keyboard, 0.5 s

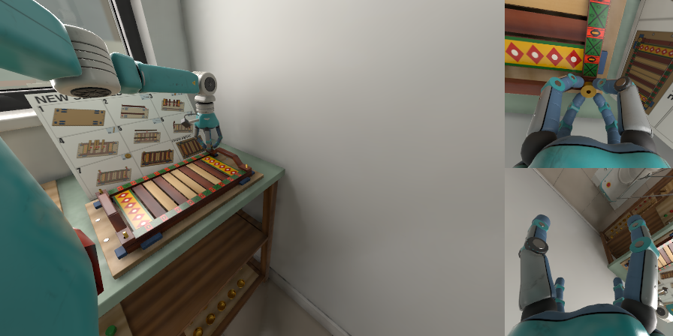R 291 -63 144, 0 100 0, -74 0 67, 126, tips 0 -73 123, 72 0 123, 0 72 123, -72 0 123. L -164 268 593, -3 100 -2, -98 -3 -18, 21, tips 0 17 121, 19 0 123, 0 -17 121, -19 0 123. Base. Head 42 32. Camera 331, 0 53 85, 100 0 0

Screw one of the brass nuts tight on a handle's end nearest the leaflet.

L> q25 x4
